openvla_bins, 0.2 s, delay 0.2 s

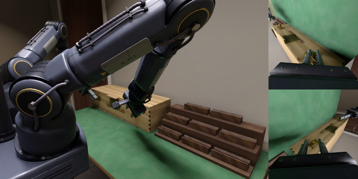R -18 100 764, -18 47 87, -51 -80 32, 35. L -262 58 1084, 72 69 -7, -47 56 68, 15. Base. Camera 412, -3 -97 -25

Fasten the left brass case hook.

128 128 128 128 128 128 82 128 126 127 143 123 141 25 128 128 128
